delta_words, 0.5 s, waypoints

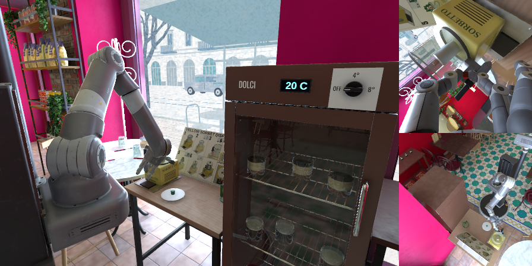R -260 459 1159, -29 52 80, -47 65 -59, 6, tips 0 -16 175, 30 107 170, 0 13 177, -30 108 170. Base. Camera 639, 0 26 97, 100 1 0

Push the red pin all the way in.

R left 2 up 2 away 2 tipnear 7 tipleft 3 close 6t500519491i500492505m500470484r500489506 B500500500
